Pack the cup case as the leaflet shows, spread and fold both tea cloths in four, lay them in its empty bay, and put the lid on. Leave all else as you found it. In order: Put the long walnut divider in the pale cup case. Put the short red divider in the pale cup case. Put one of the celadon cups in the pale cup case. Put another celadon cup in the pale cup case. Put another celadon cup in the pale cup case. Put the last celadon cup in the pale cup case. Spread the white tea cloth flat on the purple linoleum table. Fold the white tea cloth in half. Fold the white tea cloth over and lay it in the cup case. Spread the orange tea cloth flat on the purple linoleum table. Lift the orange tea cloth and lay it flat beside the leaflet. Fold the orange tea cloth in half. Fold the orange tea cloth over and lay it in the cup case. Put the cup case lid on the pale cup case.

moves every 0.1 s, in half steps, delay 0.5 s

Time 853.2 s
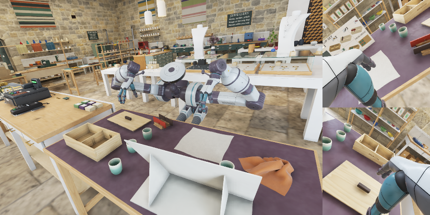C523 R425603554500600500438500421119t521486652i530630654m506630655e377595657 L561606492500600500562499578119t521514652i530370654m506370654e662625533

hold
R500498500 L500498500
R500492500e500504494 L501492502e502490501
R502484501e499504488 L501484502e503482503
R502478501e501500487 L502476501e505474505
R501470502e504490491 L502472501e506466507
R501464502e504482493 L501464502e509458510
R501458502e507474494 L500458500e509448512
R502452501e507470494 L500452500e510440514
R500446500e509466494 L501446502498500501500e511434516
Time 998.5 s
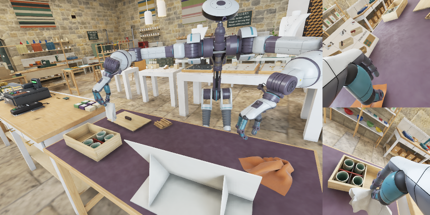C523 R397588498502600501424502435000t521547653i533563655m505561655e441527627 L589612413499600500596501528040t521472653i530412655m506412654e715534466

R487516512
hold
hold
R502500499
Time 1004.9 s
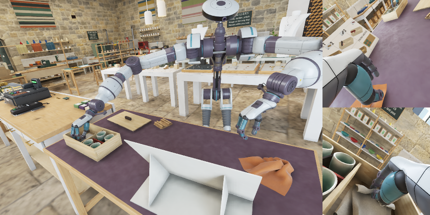C523 R353636472478593469447463424000t521547653i533563655m505561655e440545589 L589612413499600500596501528040t521472653i530412655m506412654e715535466

R501500502t502496500i500505499m500507500 L613498473499462498500
R501498504t501494500i500507500m500506501e498484499 L612500476499462498500
R503486503t500491500i500509500m500508500e496468495 L596500480500468500500
R502472501t499492500m500506500e496456495 L578500483500474500500
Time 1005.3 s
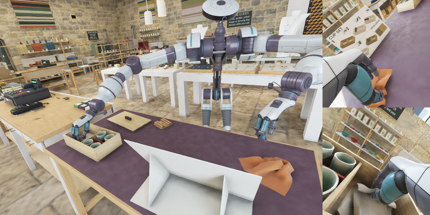C523 R354636473478593469447462424000t520548653i530567655m506565655e439545589 L610612408500600500587500550043t521474653i530410655m506410654e729532475

R500464500e496454495 L566498482499478498500
R501460502505500496500t500498500 L551504488501482498500
R501440504511500493500e497472526 L527500493
R514422505518500489500t500499500i500501500m500501500e495476536
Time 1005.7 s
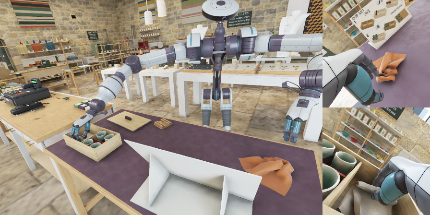C523 R354637473479593469447463424008t522544653i530572654m506573654e439542590 L633612402500600500570500572044t521474653i530410655m506410654e742531485

R532418502521504486500
R556434491519506486500t500497500i500503500m500503500
R579464478512510491500t500498500m500502500
R595494470507510494500t500498500m500502500
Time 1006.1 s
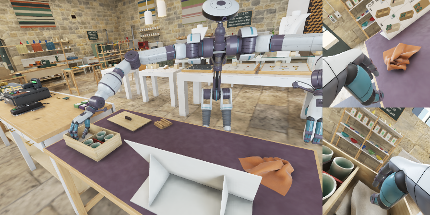C523 R354630474479593470447463424022t521537653i530579654m506579654e438534589 L647613398500600500557500582044t521474653i530410655m506410654e748531491

R606506465501512498500t500498500i500502500m500502500
R610506464501514498500t500498500m500502500
R612504463501514498500t500497500i500503500m500503500 L500500500
R614504463501512496500e501494479
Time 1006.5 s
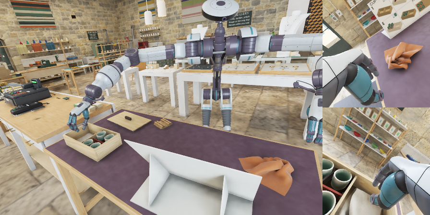C523 R361615474487597481443477421024t521536653i530580654m506580654e438528596 L648612398500600500556500583044t521474653i530410655m506410654e749531492

R614506463501512496500t500496500i500503500m500503500e501492473
R614506463503514497500t500498500e502494462
R614506463503514497500t501496500i500503500m500503500e503498451
R614504461501514498500t501498500e506494445
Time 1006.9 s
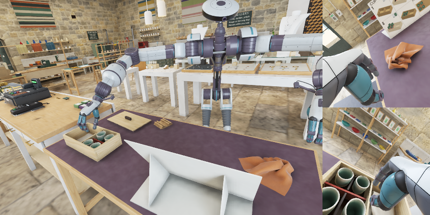C523 R381615467488598485435481426029t521533653i530583654m506583654e438528598 L648612398500600500556500583044t521474653i530410655m506410654e749531492

R612506463501512498500t500496500i500504500m500504500e507496442
R615508464503512497500e509496435
R612506463503512497500t500498500m500502500e513496426
R614506463503514497500e516496421
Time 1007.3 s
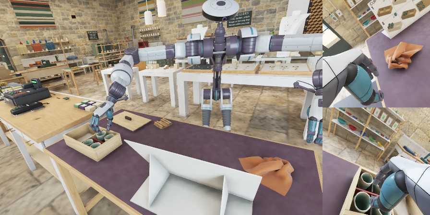C523 R404616460489598487428483433036t521530653i530586654m506586654e438527593 L648613398500600500556500583044t521474653i530410655m506410654e749532492

R614506463503514497500e519498418
R615508464503514497500e524500413
R612504461501514498500e529498409
R614504463503512497500e533500410
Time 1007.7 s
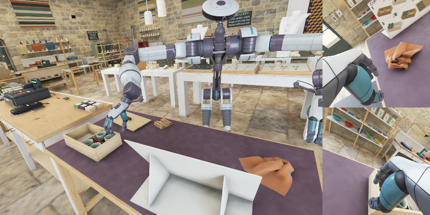C523 R427617452489599488422484440043t521526653i530590654m506590655e439526582 L648612398500600500556500583044t521474653i530410655m506410654e749531492

R615506464503512497500e539502406
R612506463503514497500e544502405
R612508463503514497500e548506404
R612504463501514498500e553506407
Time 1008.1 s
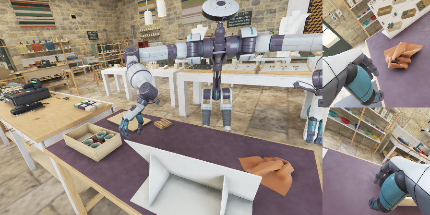C523 R450618444490599491416486448044t521526653i530590654m506591655e442526566 L648613398500600500556500583044t521474653i530410655m506410654e749531492

R615506464501512498500e560510407
R614504463501512498500e564510410
R612506463503514497500e569514411
R613508465503514497500e574516413
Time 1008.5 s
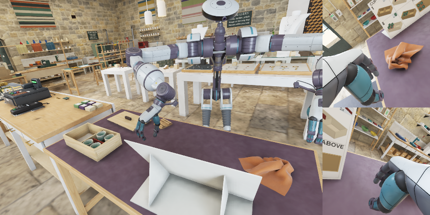C523 R473619437491599493411489456044t521526653i530590654m506591655e450526547 L648613398500600500556500583044t521474653i530410655m506410654e749531492

R612504463501514498500e577516419
R612502463501512498500e582516422
R613508465501512498500e587520424
R613506465501512498500e591520430
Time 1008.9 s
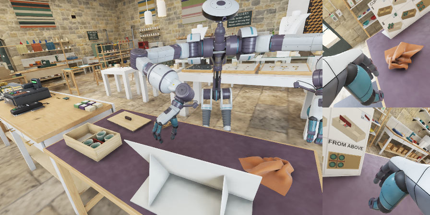C523 R493620429492600494407491463044t521526653i530590654m506591655e461528528 L648612398500600500556500583044t521474653i530410655m506410654e749531492

R614504463501514498500e596520434
R615506464501514498500e599522438
R613508465501514498500e602524441
R613504465499512498500e604522449
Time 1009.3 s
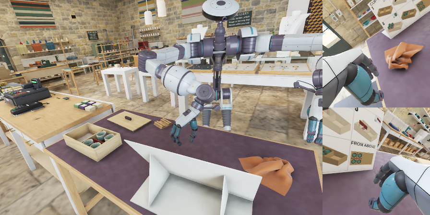C523 R519621421494600496404493474044t521526653i530590654m506591655e476531511 L648612398500600500556500583044t521474653i530410655m506410654e749531492

R613504465501512498500e610520453
R613506465501512498500e615520458
R613508465501514498500e620522463
R611510466499514498500e624524468
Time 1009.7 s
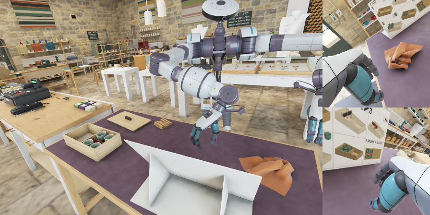C523 R542623413496600498401496483044t521526653i530590654m506591655e495536497 L648612398500600500556500583044t521474653i530410655m506410654e749531492

R605526467499514498500e625536478
R590538471499512498500e613556490
R553528483e570546499
hold
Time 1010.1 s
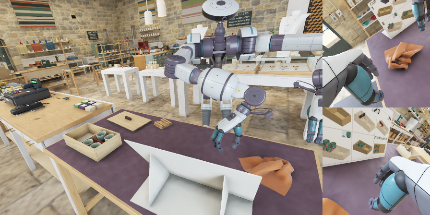C523 R565624405498600499400498493044t521526653i530590654m506591655e517540486 L648613398500600500556500583044t521474653i530410655m506410654e749531492

R498498499
hold
hold
hold
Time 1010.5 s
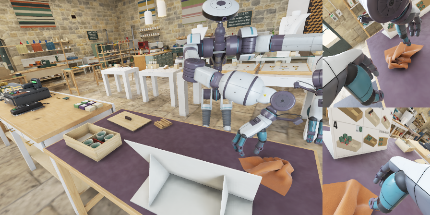C523 R586628398499600501400499503044t521526653i530590654m506591655e543548481 L648613398500600500556500583044t521474653i530410655m506410654e749531492

R501500498
L502500499
hold
hold
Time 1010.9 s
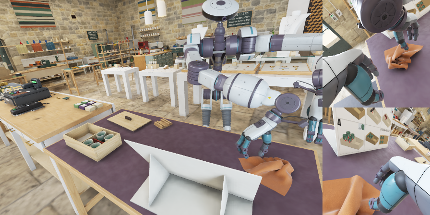C523 R588630398499600500400499503044t521526653i530590654m506591655e546550482 L648612398500600500556500583044t521474653i530410655m506410654e749531492

hold
R500504500
R499518498
R498536499
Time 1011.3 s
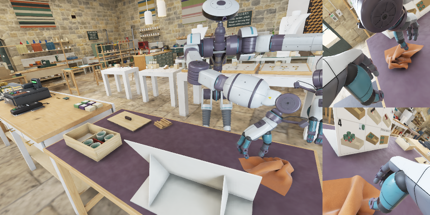C523 R589630397499600500400499503044t521526653i530590654m506591655e546550481 L648613398500600500556500583044t521474653i530410655m506410654e749531492

R498546499
R497544497
R499534498
R498524499
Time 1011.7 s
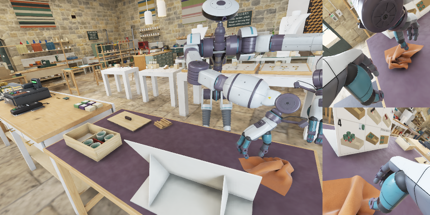C523 R588630397499600500400499503044t521526653i530590654m506591655e546550482 L648612398500600500556500583044t521474653i530410655m506410654e749531492

R500510500
hold
hold
hold
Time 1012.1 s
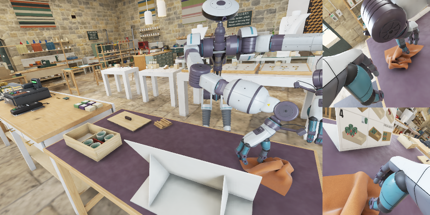C523 R588639397499600500400499503044t521526653i530590654m506591655e548555482 L648612398500600500556500583044t521474653i530410655m506410654e749531492

L499500498
Rt500501500m500498500
Rt500505500i500496500m500495500
Rm500495500
Rm500495500
